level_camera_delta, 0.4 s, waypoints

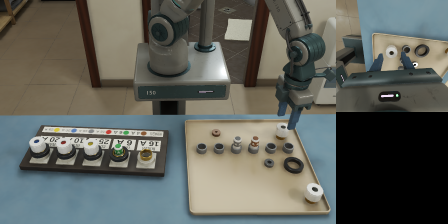R 336 631 728, 0 100 0, 20 -1 -98, 51. Base. Camera 710, -1 64 77, 100 1 0

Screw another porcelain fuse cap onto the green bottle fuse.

R497539501500500500500 B500500500
